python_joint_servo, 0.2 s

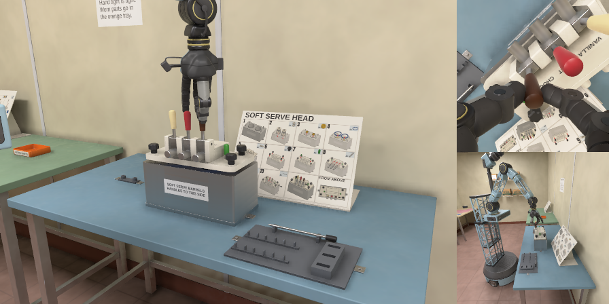R joints 2 29 -7 113 13 37 -80, 668 -55 311, 5 8 -100, 48 87 9, 13, tips 0 -19 175, 30 95 176, 0 17 177, -30 95 176. Torso joints 606. Base. Camera 7 -876 486, 66 71 -26, 73 -68 -3
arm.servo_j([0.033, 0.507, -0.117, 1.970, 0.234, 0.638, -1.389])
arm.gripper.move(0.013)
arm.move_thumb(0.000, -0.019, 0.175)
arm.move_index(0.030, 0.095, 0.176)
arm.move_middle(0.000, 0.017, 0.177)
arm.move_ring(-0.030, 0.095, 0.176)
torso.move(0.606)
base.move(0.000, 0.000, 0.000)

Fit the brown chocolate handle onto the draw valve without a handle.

arm.servo_j([0.035, 0.511, -0.115, 1.972, 0.235, 0.629, -1.391])
arm.gripper.move(0.000)
arm.move_thumb(0.000, 0.006, 0.162)
arm.move_middle(0.000, -0.020, 0.155)
arm.move_ring(-0.030, 0.095, 0.177)
